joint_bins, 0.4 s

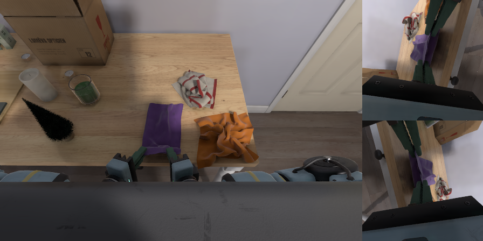R joints 63 20 -103 121 -31 -85 5, 364 33 824, 85 34 -40, 43 0 90, 3. L joints 74 47 -117 133 -39 -75 20, 367 118 823, 85 -35 -39, -42 -1 -91, 4. Torso joints 440. Base. Head 0 58. Camera 163 0 1337, 53 0 -85, 0 -100 0

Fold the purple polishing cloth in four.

145 132 158 142 190 130 113 12 164 134 141 142 199 143 118 14 127 128 128 128 128 128
